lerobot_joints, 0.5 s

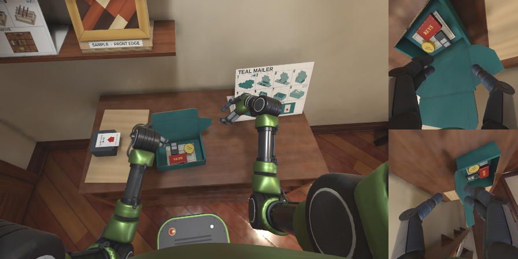R joints 13 3 105 28 -64 -163, 572 -197 230, 16 60 -79, -96 29 3, 40, tips 0 -29 146, 12 28 147, -12 28 147. L joints -19 -8 116 -32 -75 -102, 503 115 201, 32 -24 -92, 63 78 1, 71, tips 0 44 146, 12 -44 146, -12 -44 146. Torso joints 707. Base. Camera 99 -8 956, 49 -6 -87, -11 -99 0
{"right_j1.pos": 12.9, "right_j2.pos": 3.4, "right_j3.pos": 104.8, "right_j4.pos": 28.1, "right_j5.pos": -64.5, "right_j6.pos": -162.9, "right_grip.pos": 32, "right_thumb_x.pos": 0.0, "right_thumb_y.pos": -29.3, "right_thumb_z.pos": 145.6, "right_index_x.pos": 11.5, "right_index_y.pos": 28.0, "right_index_z.pos": 146.7, "right_middle_x.pos": -11.5, "right_middle_y.pos": 28.3, "right_middle_z.pos": 146.7, "left_j1.pos": -19.2, "left_j2.pos": -7.6, "left_j3.pos": 116.1, "left_j4.pos": -31.9, "left_j5.pos": -74.9, "left_j6.pos": -101.9, "left_grip.pos": 56, "left_thumb_x.pos": 0.0, "left_thumb_y.pos": 44.3, "left_thumb_z.pos": 145.6, "left_index_x.pos": 11.5, "left_index_y.pos": -44.0, "left_index_z.pos": 146.5, "left_middle_x.pos": -11.5, "left_middle_y.pos": -43.8, "left_middle_z.pos": 146.3, "t1.pos": 707.5, "forward.pos": 0.0, "left.pos": 0.0, "turn_left.pos": 0.0}

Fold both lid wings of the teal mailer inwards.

{"right_j1.pos": 9.7, "right_j2.pos": 2.0, "right_j3.pos": 102.1, "right_j4.pos": 29.2, "right_j5.pos": -59.2, "right_j6.pos": -165.7, "right_grip.pos": 32, "right_thumb_x.pos": 0.0, "right_thumb_y.pos": -28.7, "right_thumb_z.pos": 145.7, "right_index_x.pos": 11.5, "right_index_y.pos": 28.5, "right_index_z.pos": 146.9, "right_middle_x.pos": -11.5, "right_middle_y.pos": 28.2, "right_middle_z.pos": 146.8, "left_j1.pos": 13.2, "left_j2.pos": -2.3, "left_j3.pos": 111.2, "left_j4.pos": 23.7, "left_j5.pos": -61.6, "left_j6.pos": -158.9, "left_grip.pos": 57, "left_thumb_x.pos": 0.0, "left_thumb_y.pos": 44.3, "left_thumb_z.pos": 145.0, "left_index_x.pos": 11.5, "left_index_y.pos": -43.9, "left_index_z.pos": 146.5, "left_middle_x.pos": -11.5, "left_middle_y.pos": -44.0, "left_middle_z.pos": 146.3, "t1.pos": 707.5, "forward.pos": 0.0, "left.pos": 0.0, "turn_left.pos": 0.0}
